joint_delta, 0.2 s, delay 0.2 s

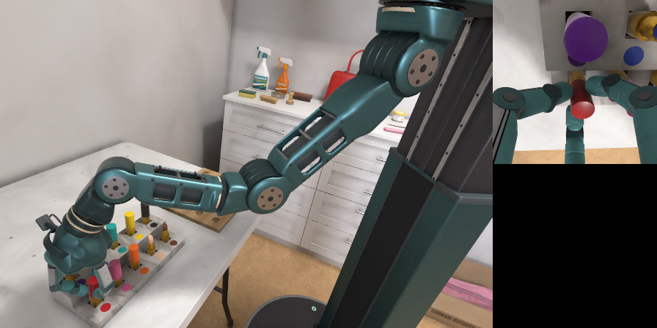R joints -11 36 68 10 -66 161, 626 119 70, 1 -4 -100, -88 -48 2, 17, tips 0 -11 150, 18 10 153, -16 9 151. Torso joints 631. Base. Camera 422 490 551, -15 -88 -46, -99 11 12

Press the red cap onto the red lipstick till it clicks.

R511498549512453508527t500482501i508505499m488507501
